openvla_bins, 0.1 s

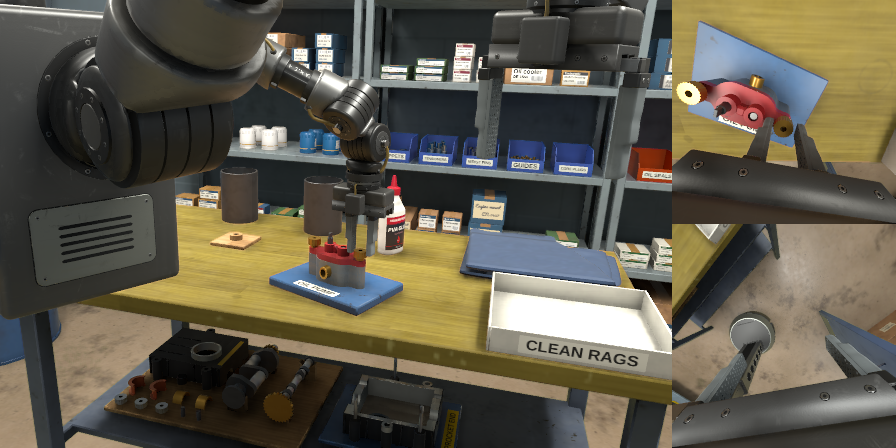R 189 -63 504, -3 96 28, 71 22 -67, 110. L 49 46 1101, -3 96 28, 88 16 -45, 30. Camera 1422, 3 -96 -28

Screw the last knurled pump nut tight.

128 128 128 128 128 128 255 128 122 126 128 125 127 71
